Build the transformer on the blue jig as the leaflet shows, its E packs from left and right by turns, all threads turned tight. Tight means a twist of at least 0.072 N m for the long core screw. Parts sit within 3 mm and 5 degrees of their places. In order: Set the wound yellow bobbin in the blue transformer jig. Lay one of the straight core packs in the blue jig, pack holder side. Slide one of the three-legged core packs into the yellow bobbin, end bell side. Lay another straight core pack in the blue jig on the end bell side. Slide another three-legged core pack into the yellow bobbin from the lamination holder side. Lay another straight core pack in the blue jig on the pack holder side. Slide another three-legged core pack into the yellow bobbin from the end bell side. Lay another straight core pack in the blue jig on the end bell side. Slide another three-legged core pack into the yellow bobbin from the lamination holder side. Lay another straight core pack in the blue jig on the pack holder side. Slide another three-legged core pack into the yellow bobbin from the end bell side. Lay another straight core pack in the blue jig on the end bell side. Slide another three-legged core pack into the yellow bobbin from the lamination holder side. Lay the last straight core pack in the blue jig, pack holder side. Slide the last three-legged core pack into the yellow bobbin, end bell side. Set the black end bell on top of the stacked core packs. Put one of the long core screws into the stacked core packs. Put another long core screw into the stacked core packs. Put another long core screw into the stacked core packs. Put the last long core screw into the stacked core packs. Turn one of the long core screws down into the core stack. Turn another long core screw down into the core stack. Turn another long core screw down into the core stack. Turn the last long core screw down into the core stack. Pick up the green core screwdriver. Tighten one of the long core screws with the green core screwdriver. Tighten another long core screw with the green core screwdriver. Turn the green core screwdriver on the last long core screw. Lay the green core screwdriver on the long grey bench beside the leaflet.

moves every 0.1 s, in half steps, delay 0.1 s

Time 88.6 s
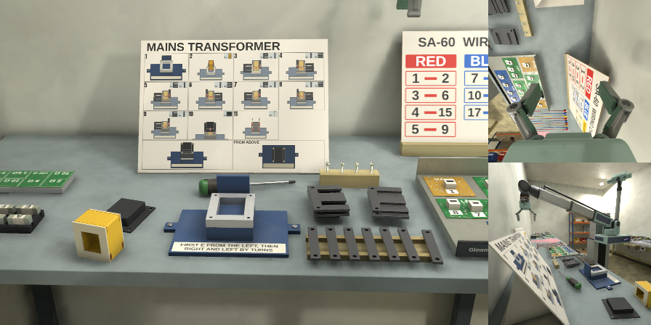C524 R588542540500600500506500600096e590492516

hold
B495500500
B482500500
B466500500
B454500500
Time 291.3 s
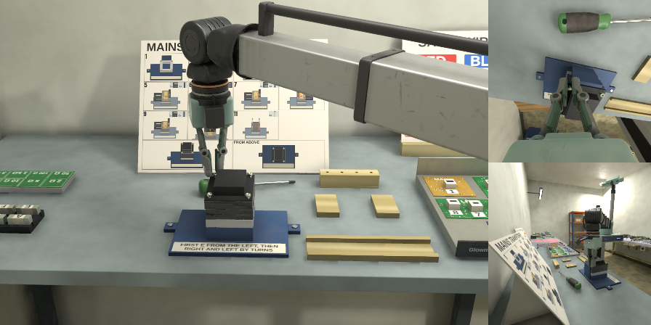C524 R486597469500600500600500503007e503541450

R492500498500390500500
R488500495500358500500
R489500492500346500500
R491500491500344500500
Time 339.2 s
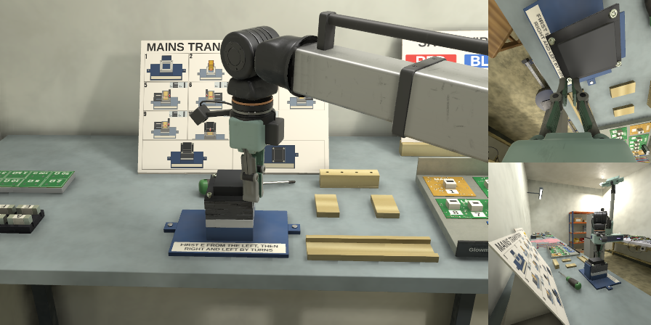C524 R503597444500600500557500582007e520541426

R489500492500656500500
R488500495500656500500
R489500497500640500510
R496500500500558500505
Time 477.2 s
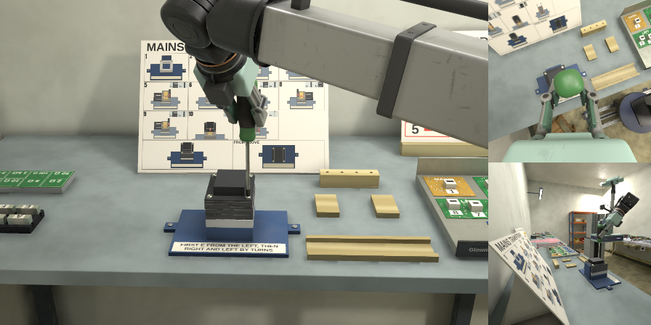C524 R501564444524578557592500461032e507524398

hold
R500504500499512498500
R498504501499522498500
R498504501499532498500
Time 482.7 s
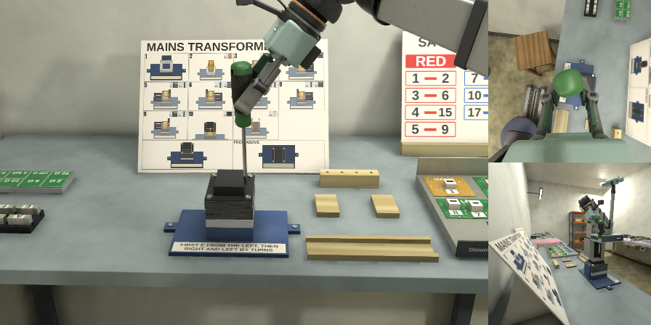C524 R500559446441579484474500597032e547519437

R506516499500422500500
R504514498500442500500
R504510498500460500500
hold
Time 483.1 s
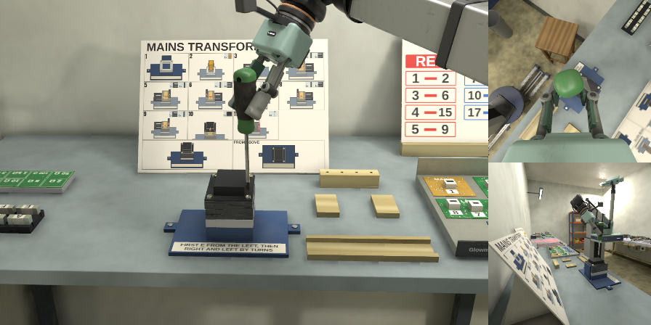C524 R501561446452579461436499577032e542521448

hold
hold
hold
R500506500498500501500
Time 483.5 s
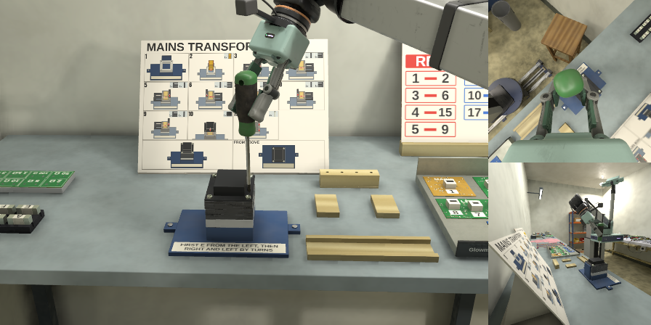C524 R501562445455579458431499573032e541521449

R498510501
R498512501499500503500
R500512500
R500510500500504500500
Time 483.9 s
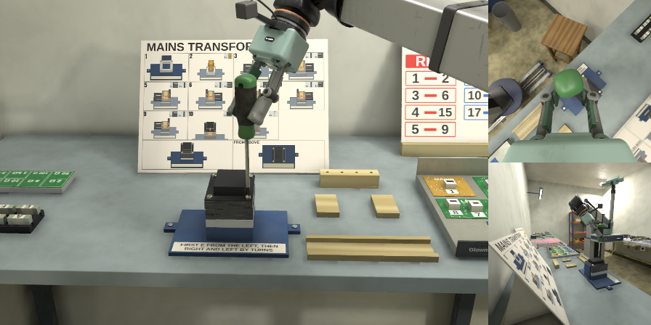C524 R501563445454578457431499573032e541522449

R500508500500510500500
R500506500500518500500
R500504500500524500500
R500504500500530500500
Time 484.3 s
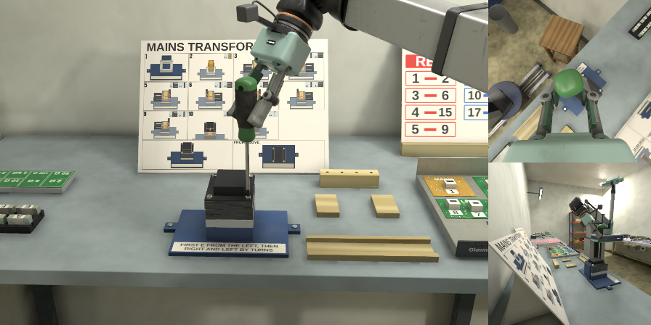C524 R501564445451578461437499578032e543524447

R499504498500532500500
R499504498500524500500
hold
hold
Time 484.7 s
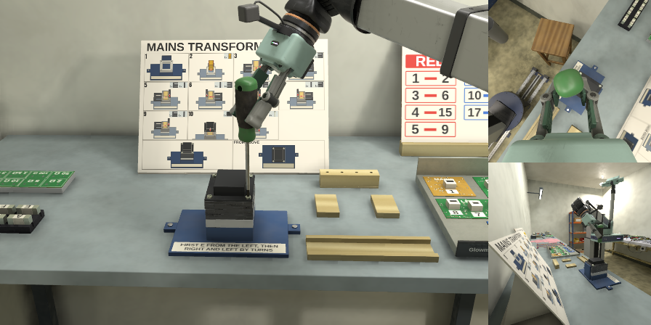C524 R501564445446578468448499586032e546524443

hold
hold
R500504500500512500500
R500504500500522500500
R500504500500532500500
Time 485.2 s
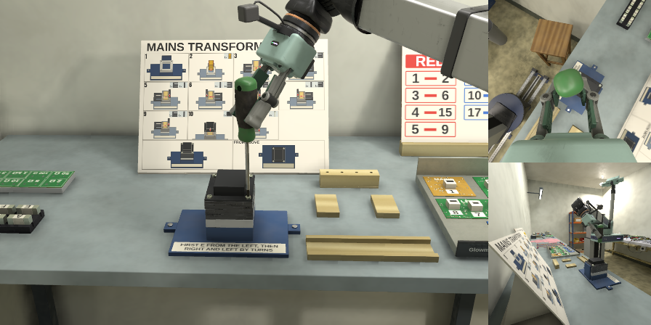C524 R501564445445578469450499586032e546524442

R500504500500532500500
R500504500500524500500
hold
hold
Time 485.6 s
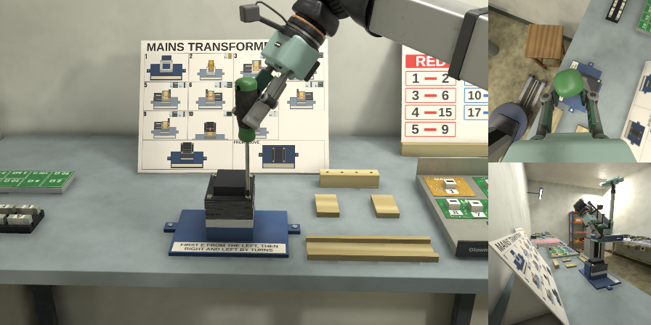C524 R501564445441578478464499593032e549524437

hold
hold
R498504501501514497500
R500504500501524497500
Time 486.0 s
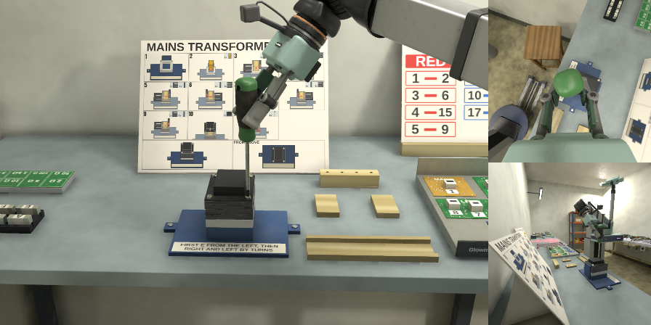C524 R501564445440578479466499594032e549524436

R499504498502532499500
R500504500500534500500
R500504500500526500500
hold
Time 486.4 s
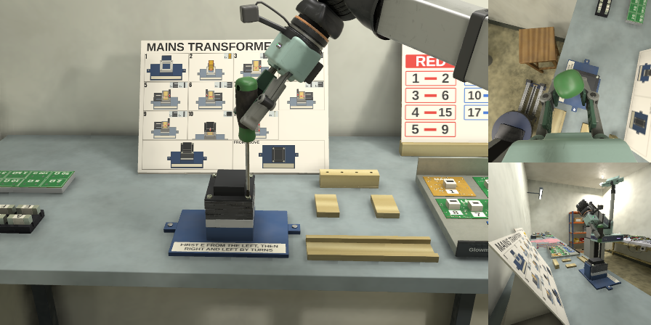C524 R501564445439578488478498598032e550524432

hold
hold
hold
R500500500
